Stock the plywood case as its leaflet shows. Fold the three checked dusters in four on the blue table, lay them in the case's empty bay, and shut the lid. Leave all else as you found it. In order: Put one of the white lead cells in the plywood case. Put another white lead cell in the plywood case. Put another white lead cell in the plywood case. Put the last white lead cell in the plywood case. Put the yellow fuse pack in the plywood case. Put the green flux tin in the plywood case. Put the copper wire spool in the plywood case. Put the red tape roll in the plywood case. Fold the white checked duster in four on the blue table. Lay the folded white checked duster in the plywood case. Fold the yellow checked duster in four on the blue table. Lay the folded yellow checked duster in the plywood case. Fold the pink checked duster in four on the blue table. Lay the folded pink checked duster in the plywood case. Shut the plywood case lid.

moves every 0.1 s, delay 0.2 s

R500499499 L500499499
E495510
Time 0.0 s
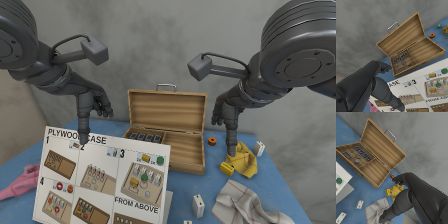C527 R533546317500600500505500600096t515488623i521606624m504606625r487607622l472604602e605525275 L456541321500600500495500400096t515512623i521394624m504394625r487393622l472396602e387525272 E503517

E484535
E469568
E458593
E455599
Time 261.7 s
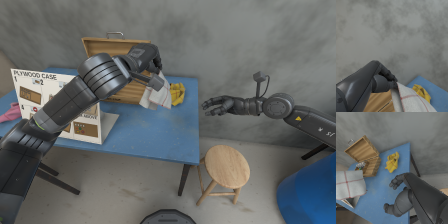C547 R539593345408538492509539592050t515514624i524579625m506579625r490540566l479539559e629566264 L491554356524576560472564429000t515460626i522448626m504450627r487453622l472451609e406576299 E500542

R491498499463517525500e498500504
R492499500462518524500e498500504
R493500501460519524500e498499504
R494502502458519524500e498498505
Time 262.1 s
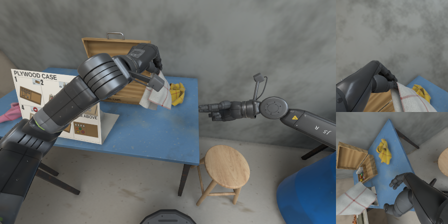C547 R535591346400505504506579561050t515514624i524579625m506579625r490540566l479539559e629566265 L491554356524576560472564429000t515460626i522448626m504450627r487453622l472451609e406576299 E500542

R495503502455519524500
R496505502453519524500
R496506501453519523500
R497509500451519523500e498499504
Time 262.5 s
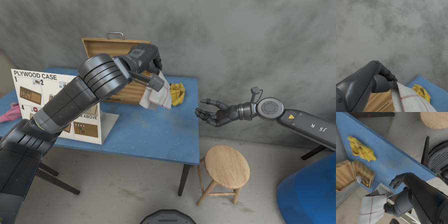C547 R533591348408484535485599507050t515514624i524579625m506579625r490540566l479539559e628565267 L491554356524576560472564429000t515460626i522448626m504450627r487453622l472451609e406576299 E500542

R497510499450519523500e498497505
R497510498449519522500
R496511496448519522500
R496510495447518521500
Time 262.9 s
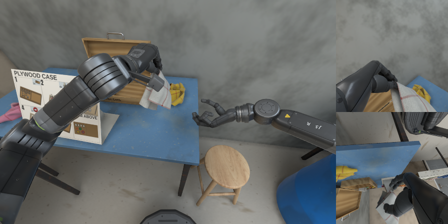C547 R533596350426492567450574454050t515514624i524579625m506579625r490540566l479539559e627565268 L491554356524576560472564429000t515460626i522448626m504450627r487453622l472451609e406576299 E500542

R495510493446518521500
R495508492447517521500
R494508491447516521500
R494505491448515520500
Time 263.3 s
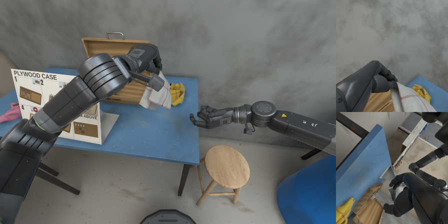C547 R532601348442527577423512438050t515514624i524579625m506579625r490540566l479539559e626564270 L491554356524576560472564429000t515460626i522448626m504450627r487453622l472451609e406576299 E500542

R494503491447514520500
R494501492448514520500
R494500492449514520500
R494497493450513519500
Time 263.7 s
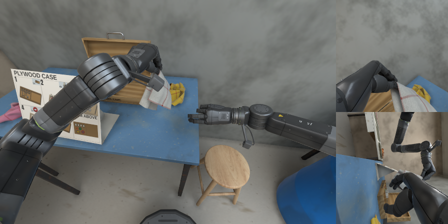C547 R530605344444561555418452469050t515514624i524579625m506579625r490540566l479539559e626564272 L491554356524576560472564429000t515460626i522448626m504450627r487453622l472451609e406576299 E500542

R495494495451512519500
R495493498453511519500
R496493500455511519500
R497492501457511518500
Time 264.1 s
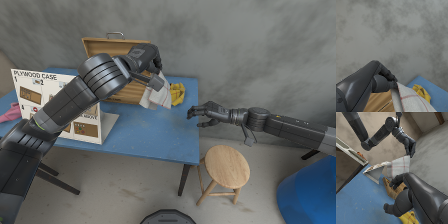C547 R528604341432571519434430525050t515514624i524579625m506579625r490540566l479539559e625563273 L491554356524576560472564429000t515460626i522448626m504450627r487453622l472451609e406576299 E500542

R499492503459510517500
R500492504461509517500e498493505
R501492506463509517500e498496504
R501492507465508516500e498496504
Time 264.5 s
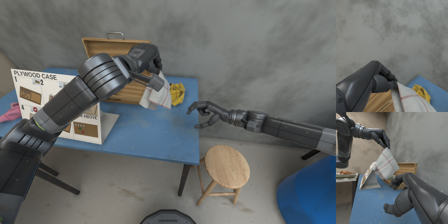C547 R527601341417555492457445571050t515514624i524579625m506579625r490540566l479539559e624563274 L491554356524576560472564429000t515460626i522448626m504450627r487453622l472451609e406576299 E500542

R502494508467508515500
R502495508471507514500
R503495508473507513500
R503496508476506512500
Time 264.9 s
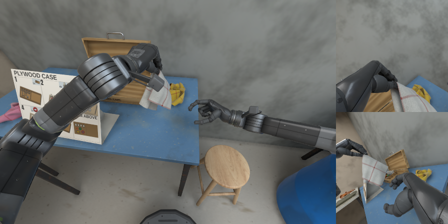C547 R527598344406528482475478594050t515514624i524579625m506579625r490540566l479539559e624561276 L491554356524576560472564429000t515460626i522448626m504450627r487453622l472451609e406576299 E500542

R503496507479506511500
R503497507481505510500
R503498506484504509500
R503498505486503507500
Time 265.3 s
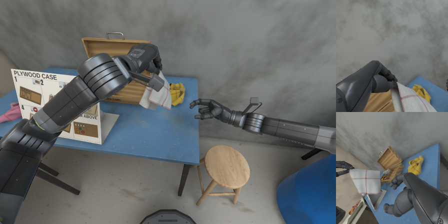C547 R528596347401506484485506599050t515514624i524579625m506579625r490540566l479539559e623561276 L491554356524576560472564429000t515460626i522448626m504450627r487453622l472451609e406576299 E500542

R502499504489503506500
R501498503492502504500
R500499501495502503500
R500498500
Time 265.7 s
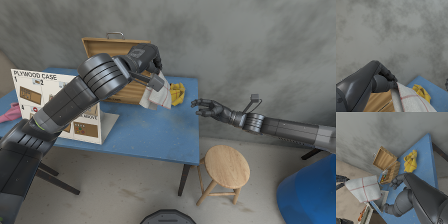C547 R530595350401493489488523597050t515514624i524579625m506579625r490540566l479539559e623560277 L491554356524576560472564429000t515460626i522448626m504450627r487453622l472451609e406576299 E500542

hold
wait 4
R498499499
hold
hold
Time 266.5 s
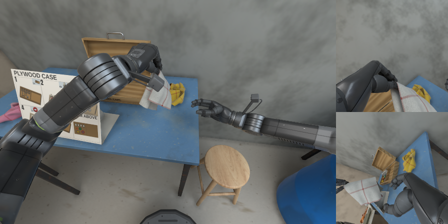C547 R530595350401491490488525596050t515514624i524579625m506579625r490540566l479539559e623560277 L491554356524576560472564429000t515460626i522448626m504450627r487453622l472451609e406576299 E500542

hold
R497498500499499500500t500502500m500499500 L498498500500504500500
R495497501499498500500t500507500i500497500m500497500r500500499l500500499 L498497502500509500500
R493496502t500502500i500498500m500498500r499500500l501500500 L497497503500511500500
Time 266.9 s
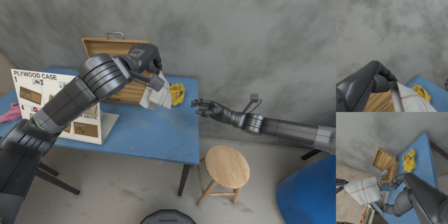C547 R530595350401491490488525596050t515514624i524579625m506579625r490540566l479539559e623561277 L491554356524576560472564429000t515460626i522448626m504450627r487453622l472451609e406576299 E500542

R493497502500498500500t500504500i500497500m500498500r500500499 L497497503500511500500
R494497502500498500500t500499500i500499500r500500501l500500501 L497497502500511500500
R495497502499497500500 L498497503500512500500
R494496502499498501500 L498497503500512500500
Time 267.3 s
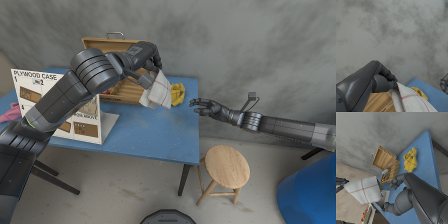C547 R528594351401491488486526595043t515518624i524577625m506577625r490540566l479539559e622560279 L491554357532577556462564433000t515460626i522448626m504450627r487453622l472451609e402575297 E500542

R494497502499498501500 L498497503501511500500
R494497502500498500500 L498497502501511499500
R495497502500498500500 L498497502500512499500
R494496502500498500500 L497497503500512500500
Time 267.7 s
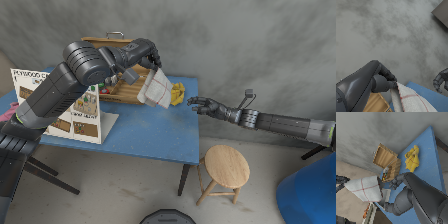C547 R526594352402490485483527595043t515518624i524576625m506576625r490540566l478539560e620559281 L491553359540577550452564440000t515460626i522448626m504450627r487453622l472451609e398573294 E500542

R494497502499498501500 L498497503500511500500
R494497502499498500500 L498497503500511500500
R495498502499498500500 L498497503500511500500
R495496502500498500500 L498497503500511500500
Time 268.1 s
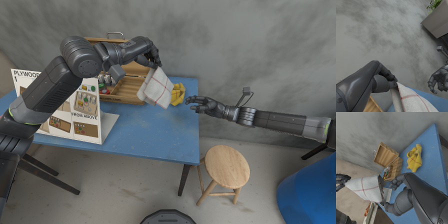C547 R524593353402489482480528594043t515517624i524576625m506576625r490540566l478539560e618558284 L491552360547577543443564449000t515460626i522448626m504450627r487453622l472451609e396571293 E500542

R495496502500498501500 L499497503500511500500e502496503
R494496502500497501500 L499497503500512500500
R494497502499497500500 L499497503500512500500
R494497502 L499497503500511499500
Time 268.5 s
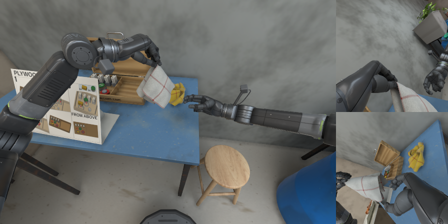C547 R522592354403489479477528593043t515517624i524576625m506576625r490540566l478539560e616557286 L490551361553577535436564458000t515460626i522448626m504450627r487453622l472451609e396570294 E500542

R495497502499499500500 L499497502500511499500
L499497501
R499498499500499500500 L500498499501503500500
hold
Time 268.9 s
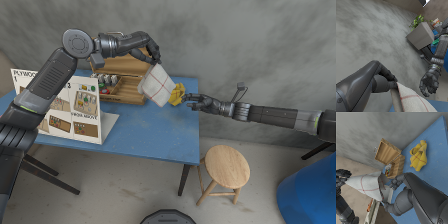C547 R520591355403488477474530592043t515517624i524576625m506576625r490540566l478539560e614556288 L490551362559576527431565468000t515460626i522448626m504450627r487453622l472451609e399570296 E500542

hold
R499499499 L499499499
hold
hold
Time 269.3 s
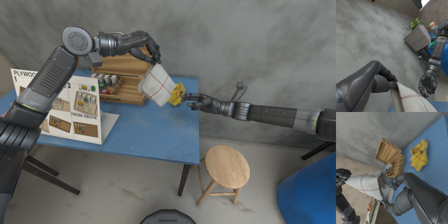C547 R520591355404488476473530592043t515517624i524576625m506576625r490540566l478539560e614556289 L490550362560576526430565471000t515460626i522448626m504450627r487453622l472451609e400570296 E500542

hold
hold
hold
hold
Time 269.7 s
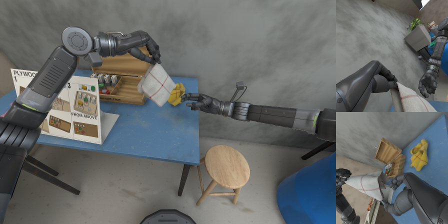C547 R519591355404488476473530592043t515517624i524576625m506576625r490540566l478539560e614556289 L490550362559576526430565470000t515460626i522448626m504450627r487453622l472451609e400570296 E500542

hold
hold
hold
hold
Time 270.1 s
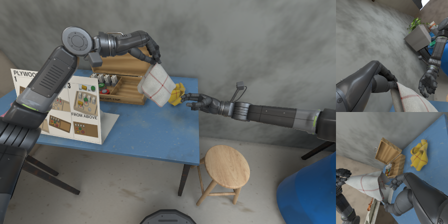C547 R519591355404488476473530592043t515517624i524576625m506576625r490540566l478539560e614556289 L490550362559576526430565470000t515460626i522448626m504450627r487453622l472451609e400570296 E500542

R485498504501498500500
R470497508501495501500
R462496507501494501500
R466497503501496500500
R473496497
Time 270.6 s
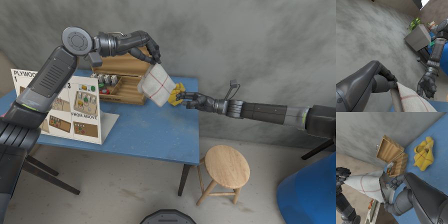C547 R512590358405488472469529591043t515517624i524576625m506576625r490540566l478539560e609556292 L490550362559576526430565470000t515460626i522448626m504450627r487453622l472451609e399570296 E500542

R478496493
R482496490
R484497490
R485496490
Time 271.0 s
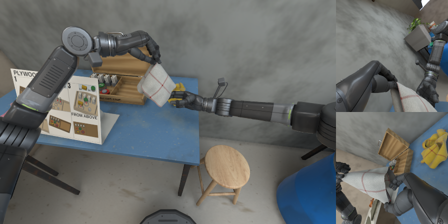C547 R502590356406488469467528590043t515517624i524576625m506576625r490540566l478539560e604558297 L490550362559576526430565470000t515460626i522448626m504450627r487453622l472451609e400570296 E500542

R486496491
R488496491
R489497492
R494498494
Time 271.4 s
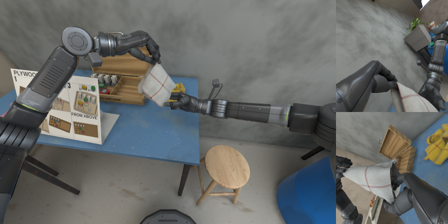C547 R496588353406488469467528590043t515517624i524576625m506576625r490540566l478539560e603559297 L490550362559576526430565470000t515460626i522448626m504450627r487453622l472451609e400570296 E500542

R497498497
hold
hold
hold
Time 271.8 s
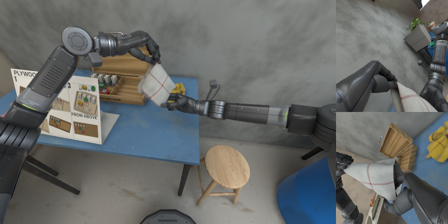C547 R494588351405488470467528590043t515517624i524576625m506576625r490540566l478539560e603560297 L490550362560576526430565470000t515460626i522448626m504450627r487453622l472451609e400570296 E500542

hold
hold
hold
hold
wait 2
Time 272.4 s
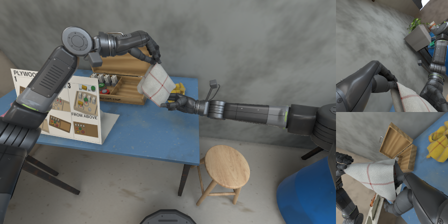C547 R494588351405488470467528590043t515517624i524576625m506576625r490540566l478539560e603560297 L490550362560576526430565470000t515460626i522448626m504450627r487453622l472451609e400570296 E500542

hold
R509499504
R517500508
R523500512
R523501511
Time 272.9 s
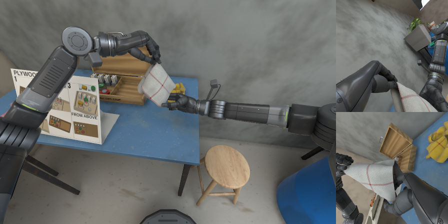C547 R496588353405488470467528590043t515517624i524576625m506576625r490540566l478539560e603560297 L490550362560576526430565470000t515460626i522448626m504450627r487453622l472451609e400570296 E500542

R523499511
R521500510
R513499506
R505500502
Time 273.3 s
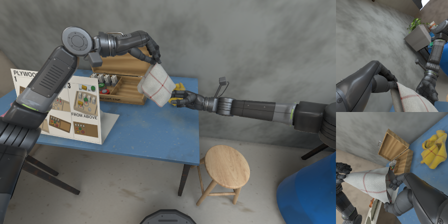C547 R505588357405488470467528590043t515517624i524576625m506576625r490540566l478539560e604557296 L490550362559576526430565470000t515460626i522448626m504450627r487453622l472451609e400570296 E500542

hold
hold
hold
R499496498t500505500i500495500m500495500
R498495497t500510500
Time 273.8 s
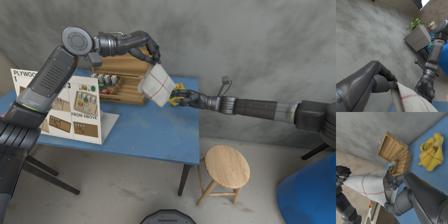C547 R507589359405488470467528590043t515517624i524576625m506576625r490540566l478539560e605556296 L490550362559576526430565470000t515460626i522448626m504450627r487453622l472451609e400570296 E500542

R497494497t500504500i500495500m500495500
R497495498t500503500i500495500m500495500
Rt500503500i500495500m500495500
R499497499i500499499m500499499r500500499l500500499
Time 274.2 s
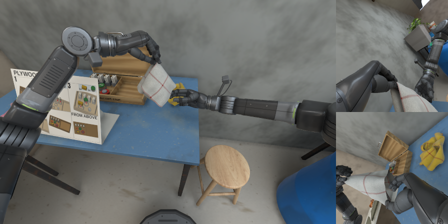C547 R506588358406488469467528590032t515524624i524571625m506571625r490540566l478539560e605556296 L490550362559576526430565470000t515460626i522448626m504450627r487453622l472451609e400570296 E500542

Rt500501500i500499500m500499500
Rt500501500i500499500m500499500
Rt501507498i500495499m500495499r500500498l501500499
Rt500501500i500501500m500499500r500500501l501500500
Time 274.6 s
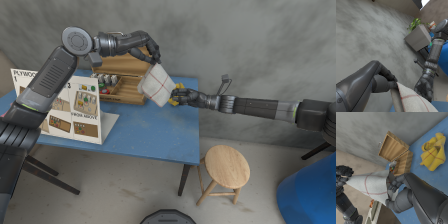C547 R506587358405488470467528590026t515527624i524567625m506567625r490540566l478539559e605555296 L490550362559576526430565470000t515460626i522448626m504450627r487453622l472451609e400570296 E500542

Ri500501501r500500501
Rm500502501l500500501
hold
hold
R495499495
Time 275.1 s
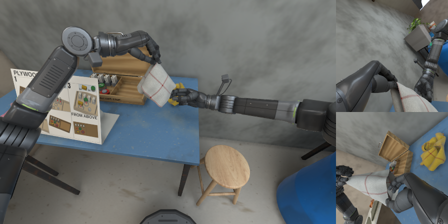C547 R506587358406488469467528590023t515528624i524566626m506566625r490540566l479539559e605555296 L490550362559576526430565470000t515460626i522448626m504450627r487453622l472451609e400570296 E500542

R490499491
R487499488
R488499489e497501502
R488499490
R488499490
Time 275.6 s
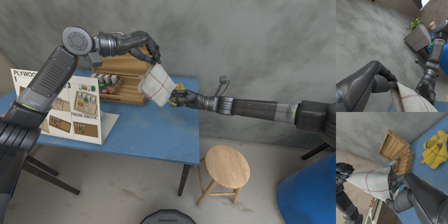C547 R503587356406488469467528590023t515528624i524566626m506566625r490540566l479539560e605556296 L490550362559576526430565470000t515460626i522448626m504450627r487453622l472451609e400570296 E500542

R489499490
R490499490
R490499490
R490499491
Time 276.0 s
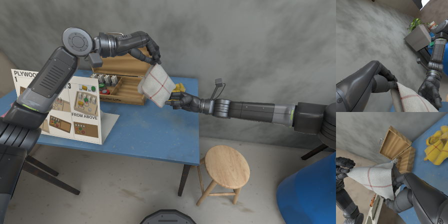C547 R498587352406488469467528590023t515528624i524566626m506566625r490540566l479539560e605557296 L490551362559576526430565470000t515460626i522448626m504450627r487453622l472451609e400571296 E500542

R493499494
hold
hold
hold
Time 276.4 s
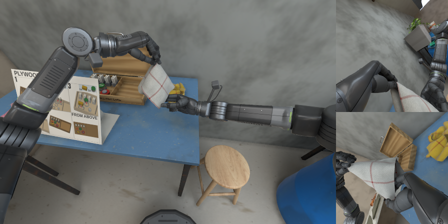C547 R495587349406488469467528590023t515528624i524566626m506566625r490540566l479539560e604559296 L490551362559576526430565470000t515460626i522448626m504450627r487453622l472451609e400571296 E500542

hold
hold
hold
hold
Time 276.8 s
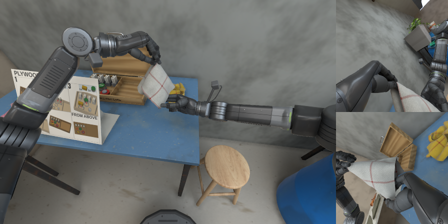C547 R495587349405488470467528590023t515528624i524566626m506566625r490540566l479539560e604559296 L490551362559576526430565470000t515460626i522448626m504450627r487453622l472451609e400571296 E500542

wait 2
Rt500505500i500494500m500495500
hold
Rt500505500i500493500m500495500
Rt500504500i500493500m500495500
Rt500504500i500493500m500495500
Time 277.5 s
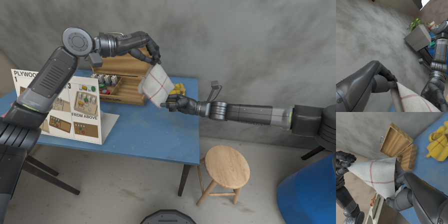C547 R495587349405488469467528590014t515532624i524561626m506562625r490540566l479539560e604559296 L490551362560576526430565470000t515460626i522448626m504450627r487453622l472451609e400571296 E500542

Rt500504500i500493499m500495500
Rt500504500i500493499m500494500
Rt500504500i500494499m500494500
Rt500504500i500495499m500494500
